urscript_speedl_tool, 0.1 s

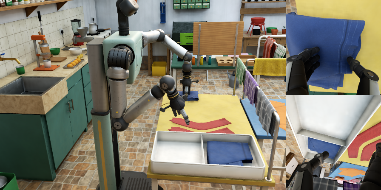R 202 675 1287, 42 91 -5, -18 13 97, 106, tips 0 -21 144, 23 103 128, 0 103 129, -23 104 128. L 321 843 2056, 0 100 0, -15 0 -99, 73, tips 0 46 145, 23 -45 147, 0 -44 147, -23 -45 147. Base. Camera 869, -1 37 93, 100 4 0

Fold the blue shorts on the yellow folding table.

speedl(in_tool([0.000, 0.000, 0.000, 0.00, 0.00, 0.00]), a=5) # right
rq_move(40) # right
set_thumb([0.000, 0.000, 0.000]) # right
set_index([0.000, 0.000, 0.000]) # right
set_middle([0.000, 0.000, 0.000]) # right
set_ring([0.000, 0.000, 0.000]) # right
speedl(in_tool([0.000, -0.025, 0.000, 0.00, 0.00, 0.00]), a=5) # left
rq_move(104) # left
set_thumb([0.000, 0.000, 0.000]) # left
set_index([0.000, 0.000, 0.000]) # left
set_middle([0.000, 0.000, 0.000]) # left
set_ring([0.000, 0.000, 0.000]) # left
set_base([0.000, 0.000, 0.00])
